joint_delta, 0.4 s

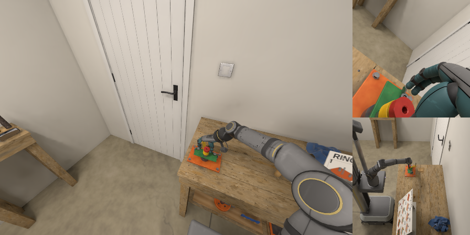R joints 26 32 52 95 10 45 -67, 479 211 102, 0 0 -100, 21 98 0, 52, tips 13 6 105, 20 71 105, 6 71 106. Torso joints 475. Base. Camera 19 193 642, 74 31 -60, 39 -92 0

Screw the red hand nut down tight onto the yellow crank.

R396701523217366875200486t501511499i500493500m499492499 B500500500
